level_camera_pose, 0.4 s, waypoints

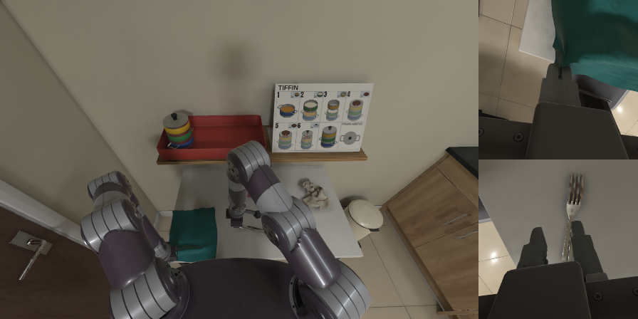R -12 822 344, -3 100 6, 0 -6 100, 30. L -313 914 208, -4 100 7, 98 3 18, 2. Base. Head 0 48. Camera 961, 0 74 67, 100 0 0
R497706336497600506500494600030 L422728302496600507598503518002 B500500500 E500500

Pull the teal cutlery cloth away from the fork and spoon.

L421732301495600507598503518000
